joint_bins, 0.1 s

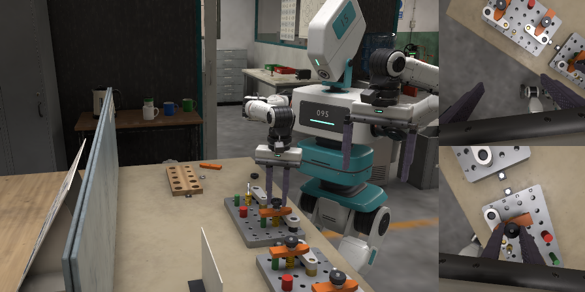R joints 98 -12 -87 46 -86 97 -150, 521 87 959, 0 0 -100, 47 -88 0, 33. L joints 134 44 -118 69 -63 106 -150, 499 360 1126, 0 0 -100, 17 -99 0, 128. Torso joints 314. Base. Camera 1407 741 1476, -67 -68 -30, -71 70 0

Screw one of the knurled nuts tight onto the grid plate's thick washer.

128 128 128 128 128 128 128 0 128 128 128 128 128 128 128 255 128 128 128 128
